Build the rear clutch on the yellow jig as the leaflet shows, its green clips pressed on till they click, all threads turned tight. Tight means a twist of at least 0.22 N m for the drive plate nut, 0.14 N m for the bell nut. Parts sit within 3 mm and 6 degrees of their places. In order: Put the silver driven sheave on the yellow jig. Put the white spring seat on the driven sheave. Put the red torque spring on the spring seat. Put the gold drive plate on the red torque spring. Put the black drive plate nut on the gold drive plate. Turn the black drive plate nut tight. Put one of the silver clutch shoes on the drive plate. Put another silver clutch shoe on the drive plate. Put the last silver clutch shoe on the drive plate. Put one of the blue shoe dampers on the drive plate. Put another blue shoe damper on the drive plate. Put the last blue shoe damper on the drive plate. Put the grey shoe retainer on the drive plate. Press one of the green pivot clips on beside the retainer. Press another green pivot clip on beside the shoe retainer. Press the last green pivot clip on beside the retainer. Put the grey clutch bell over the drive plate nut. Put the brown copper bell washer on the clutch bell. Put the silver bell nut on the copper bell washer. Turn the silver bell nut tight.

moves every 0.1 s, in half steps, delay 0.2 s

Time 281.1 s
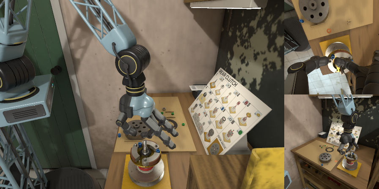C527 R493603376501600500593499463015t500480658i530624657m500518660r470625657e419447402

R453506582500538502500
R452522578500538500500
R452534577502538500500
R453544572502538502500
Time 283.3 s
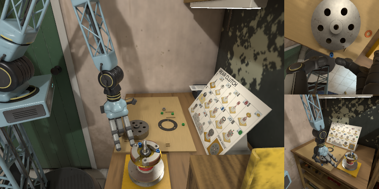C527 R468634415500600500536500407020t500477658i530625657m500520660r470625657e434454423

R502522500
R500512500
R500504500
R500500500
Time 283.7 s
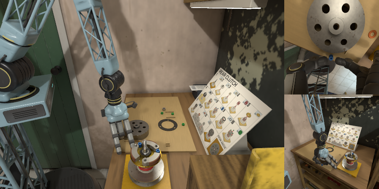C527 R468638415500600500536500407020t500477658i530625657m500520660r470625657e438457422

hold
Rt500503500m500498500
Rt500506500m500495500
Rt500506500m500495500
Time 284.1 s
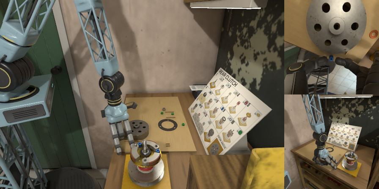C527 R468639415500600500536500407019t500478658i530625657m500520660r470625657e438457422

Rm500495500
Rt500503500m500495500
Rt500503500m500495500
Rt500499499m500499499
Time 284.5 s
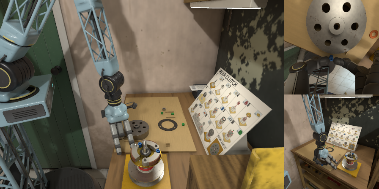C527 R468639415500600500536500407007t500483658i530625657m500514661r470625657e438457422

Rt500501498i500497503m500496497r500498502
Ri500493506r500495505
Rt500503499i500493506r500493506
Ri500493506m500497499r500493506
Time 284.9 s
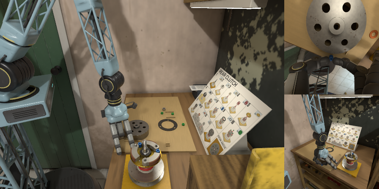C527 R468639415500600500536500407006t500483658i530622659m500512660r470623659e438457422

Ri500493505r500494505
Ri500495504
hold
R500494500i500496502m500495498r500498501
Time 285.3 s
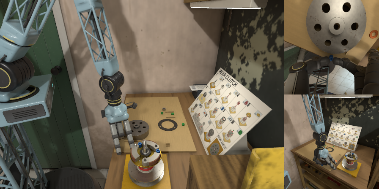C527 R468639415500600500536500407006t500483658i530614666m500513660r470615665e438457422

R500482500t500503498i500499501r500498501
R501460494500502500500i500498501r500498501
R503438485500504500500i500496502r500494504
R507418470500504500500i500499501r500493504
